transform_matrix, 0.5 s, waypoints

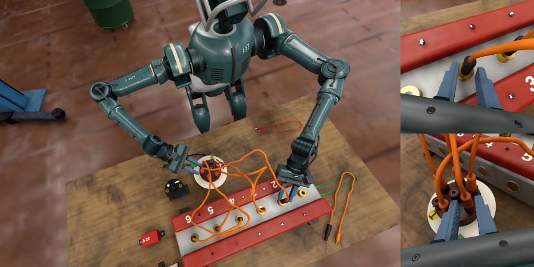R 453 -278 951, 55 63 -55, 76 -65 2, 24. L 672 -1 943, 59 -41 -70, -57 -82 0, 26. Base. Camera 664 -287 1711, -43 9 -90, 34 94 -7
right matrix: 0.339 0.764 0.550 0.453 0.430 -0.645 0.632 -0.278 0.837 0.022 -0.547 0.951; gripper: 0.024
left matrix: 0.567 -0.575 0.590 0.672 -0.401 -0.818 -0.411 -0.001 0.719 -0.004 -0.695 0.943; gripper: 0.026
base: 0.000 0.000 0.000

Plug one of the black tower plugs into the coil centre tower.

right matrix: 0.361 0.773 0.521 0.420 0.488 -0.633 0.601 -0.316 0.795 0.037 -0.606 0.988; gripper: 0.027
left matrix: 0.567 -0.575 0.589 0.627 -0.402 -0.818 -0.412 0.030 0.719 -0.003 -0.695 1.010
base: 0.000 0.000 0.001
